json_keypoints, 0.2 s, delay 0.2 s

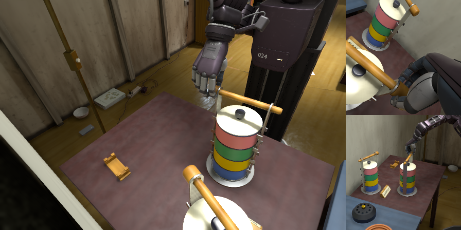R 514 -13 275, -17 1 -99, 98 7 -17, 20, tips 13 22 104, 18 55 105, 3 55 106, -10 50 102, -23 52 92. Base. Camera 882 184 564, -54 -51 -67, -64 77 -7
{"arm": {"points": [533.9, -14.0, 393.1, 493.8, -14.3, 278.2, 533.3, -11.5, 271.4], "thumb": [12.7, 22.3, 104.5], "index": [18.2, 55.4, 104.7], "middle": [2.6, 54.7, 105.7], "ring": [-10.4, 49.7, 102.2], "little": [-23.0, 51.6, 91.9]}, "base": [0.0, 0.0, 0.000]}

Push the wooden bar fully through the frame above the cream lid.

{"arm": {"points": [495.3, -11.8, 394.6, 498.9, -10.6, 274.0, 523.7, -8.8, 277.4], "thumb": [14.5, 39.1, 99.6], "index": [17.3, 45.8, 102.1], "middle": [2.8, 48.4, 103.3], "ring": [-10.4, 50.0, 102.2], "little": [-23.1, 51.6, 92.0]}}
